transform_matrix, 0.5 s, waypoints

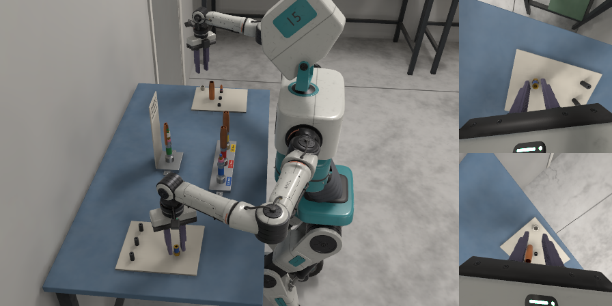R 543 -530 960, 0 0 -100, -67 -74 0, 35. L 399 461 877, 0 0 -100, 87 50 0, 30. Base. Camera 78 1370 2008, 13 -77 -62, -98 -18 1
right matrix: 0.743 -0.669 0.002 0.543 -0.669 -0.743 0.003 -0.530 -0.001 -0.003 -1.000 0.960; gripper: 0.035
left matrix: -0.498 0.867 -0.002 0.399 0.867 0.498 -0.003 0.461 -0.001 -0.003 -1.000 0.877; gripper: 0.030
base: 0.000 0.000 0.000

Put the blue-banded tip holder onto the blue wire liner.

left gripper: 0.000
